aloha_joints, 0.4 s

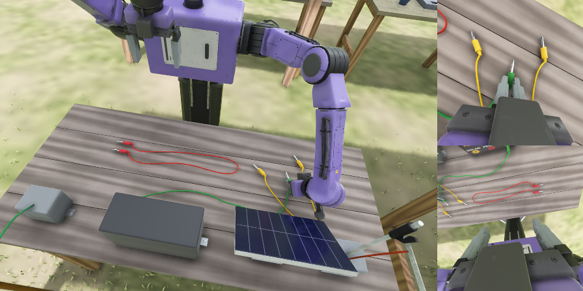R joints 142 25 81 99 98 119 -147, 357 -31 422, 0 0 -100, 0 -100 0, 94. L joints 115 31 0 71 9 -89 -152, 436 436 32, -51 -16 -84, -30 95 0, 12. Torso joints 741. Base. Camera 864 178 772, -60 -3 -80, -14 99 6
[2.013, 0.544, -0.006, 1.238, 0.159, -1.562, -2.651, 0.13, 2.481, 0.434, 1.410, 1.731, 1.715, 2.074, -2.566, 1.00, 0.741, 0.000, 0.000, 0.000]

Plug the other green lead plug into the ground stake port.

[2.145, 0.528, -0.059, 1.355, 0.247, -1.558, -2.514, 0.00, 2.480, 0.434, 1.409, 1.732, 1.715, 2.072, -2.564, 1.00, 0.742, 0.000, 0.000, 0.000]
